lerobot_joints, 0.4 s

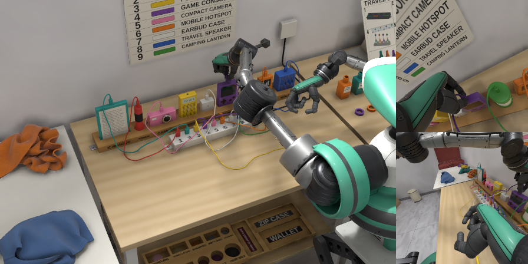R joints 80 36 -67 94 118 -66 5, 441 36 172, -61 35 -71, 50 86 -1, 11, tips 17 29 107, 17 65 108, 6 43 74, -10 40 66, -21 39 60. L joints 117 16 -123 52 91 -49 51, 754 147 143, 5 -2 -100, -99 -16 -4, 0, tips 14 -38 124, 16 -55 126, 6 -44 65, -10 -42 58, -22 -41 52. Torso joints 201. Base. Camera -655 897 1324, 67 -30 -67, -41 -91 1
{"right_j1.pos": 80.2, "right_j2.pos": 36.0, "right_j3.pos": -66.8, "right_j4.pos": 94.4, "right_j5.pos": 117.7, "right_j6.pos": -66.0, "right_j7.pos": 4.8, "right_grip.pos": 11, "right_thumb_x.pos": 17.2, "right_thumb_y.pos": 28.8, "right_thumb_z.pos": 106.6, "right_index_x.pos": 17.5, "right_index_y.pos": 65.2, "right_index_z.pos": 107.7, "right_middle_x.pos": 6.5, "right_middle_y.pos": 43.5, "right_middle_z.pos": 73.8, "right_ring_x.pos": -10.2, "right_ring_y.pos": 40.0, "right_ring_z.pos": 65.9, "right_little_x.pos": -21.2, "right_little_y.pos": 39.2, "right_little_z.pos": 59.6, "left_j1.pos": 116.7, "left_j2.pos": 16.3, "left_j3.pos": -123.0, "left_j4.pos": 52.0, "left_j5.pos": 91.3, "left_j6.pos": -48.8, "left_j7.pos": 51.0, "left_grip.pos": 0, "left_thumb_x.pos": 13.7, "left_thumb_y.pos": -38.0, "left_thumb_z.pos": 124.1, "left_index_x.pos": 16.3, "left_index_y.pos": -55.4, "left_index_z.pos": 125.9, "left_middle_x.pos": 6.3, "left_middle_y.pos": -43.6, "left_middle_z.pos": 64.9, "left_ring_x.pos": -9.9, "left_ring_y.pos": -41.7, "left_ring_z.pos": 57.5, "left_little_x.pos": -21.8, "left_little_y.pos": -40.7, "left_little_z.pos": 51.9, "t1.pos": 200.7, "forward.pos": 0.0, "left.pos": 0.0, "turn_left.pos": 0.0}

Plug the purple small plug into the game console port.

{"right_j1.pos": 80.2, "right_j2.pos": 35.9, "right_j3.pos": -66.8, "right_j4.pos": 94.4, "right_j5.pos": 117.7, "right_j6.pos": -66.1, "right_j7.pos": 4.7, "right_grip.pos": 11, "right_thumb_x.pos": 17.3, "right_thumb_y.pos": 28.1, "right_thumb_z.pos": 106.6, "right_index_x.pos": 17.4, "right_index_y.pos": 65.1, "right_index_z.pos": 107.7, "right_middle_x.pos": 5.7, "right_middle_y.pos": 43.9, "right_middle_z.pos": 73.6, "right_ring_x.pos": -10.2, "right_ring_y.pos": 40.0, "right_ring_z.pos": 66.0, "right_little_x.pos": -21.5, "right_little_y.pos": 39.2, "right_little_z.pos": 59.0, "left_j1.pos": 117.3, "left_j2.pos": 16.4, "left_j3.pos": -122.1, "left_j4.pos": 51.7, "left_j5.pos": 91.7, "left_j6.pos": -50.1, "left_j7.pos": 49.9, "left_grip.pos": 14, "left_thumb_x.pos": 15.0, "left_thumb_y.pos": -26.5, "left_thumb_z.pos": 124.6, "left_index_x.pos": 14.8, "left_index_y.pos": -66.1, "left_index_z.pos": 125.3, "left_middle_x.pos": 6.4, "left_middle_y.pos": -43.6, "left_middle_z.pos": 73.3, "left_ring_x.pos": -9.9, "left_ring_y.pos": -40.2, "left_ring_z.pos": 65.3, "left_little_x.pos": -21.4, "left_little_y.pos": -39.3, "left_little_z.pos": 57.7, "t1.pos": 200.9, "forward.pos": 0.0, "left.pos": 0.0, "turn_left.pos": 0.0}
